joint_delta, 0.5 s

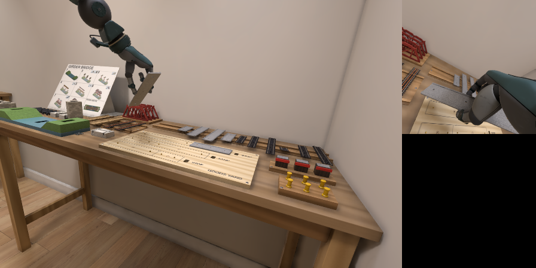R joints 70 24 116 -2 0, 269 -525 183, 4 -10 -99, 35 -93 11, 24, tips 16 20 124, 15 73 125, 6 44 68. Torso joints 643. Base. Camera -405 -472 226, 89 -37 -27, -36 -93 8

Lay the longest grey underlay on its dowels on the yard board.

R500502498500500485t501506499i500495499m500500499 B404496554
